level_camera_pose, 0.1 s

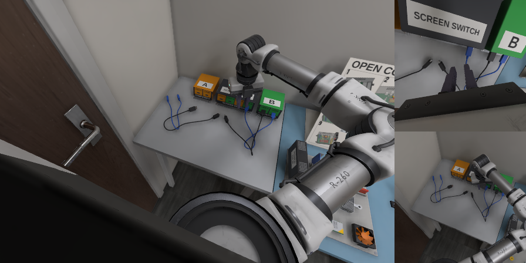R 178 487 483, 11 99 1, 99 -11 8, 19. Camera 574, 0 81 58, 100 0 0
R544622371511599501599489508019

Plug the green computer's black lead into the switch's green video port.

R537626372516599503597483519019
